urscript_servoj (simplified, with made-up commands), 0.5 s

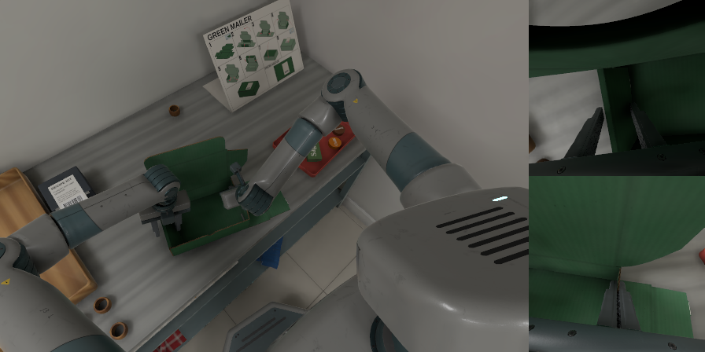R joints 80 20 -124 116 -151 81 -54, 575 -93 40, 59 -9 -80, -15 -99 0, 2. L joints 76 29 -104 102 70 -79 69, 557 146 37, 2 13 -99, -16 -98 -13, 50. Torso joints 794. Base. Camera 127 155 961, 41 -34 -85, -54 -84 7
right: servoj([1.3952, 0.3429, -2.1648, 2.0270, -2.6370, 1.4184, -0.9471])
right: rq_move(250)
left: servoj([1.3225, 0.5013, -1.8173, 1.7751, 1.2178, -1.3839, 1.1973])
left: rq_move(155)
set_torso([0.794])
set_base([0.000, 0.000, 0.0000])

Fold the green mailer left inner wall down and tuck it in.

right: servoj([1.3937, 0.3437, -2.1662, 2.0243, -2.6400, 1.4126, -0.9487])
right: rq_move(254)
left: servoj([1.3197, 0.4959, -1.8199, 1.7645, 1.2189, -1.3894, 1.2019])
left: rq_move(254)
